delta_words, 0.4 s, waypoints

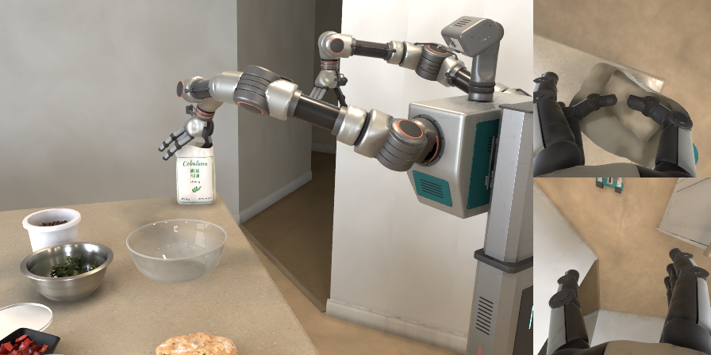R 214 393 1998, 0 100 0, -84 0 -54, 126, tips 0 -75 145, 23 74 147, 0 74 147, -23 74 147. L -242 494 1800, -34 90 27, 84 16 52, 13, tips 0 16 129, 23 -91 138, 0 -14 131, -23 -92 137. Base. Camera 652, 0 30 95, 100 0 0

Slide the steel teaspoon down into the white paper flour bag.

L up 16 open 1t500500499i500489492m500500500r500490493
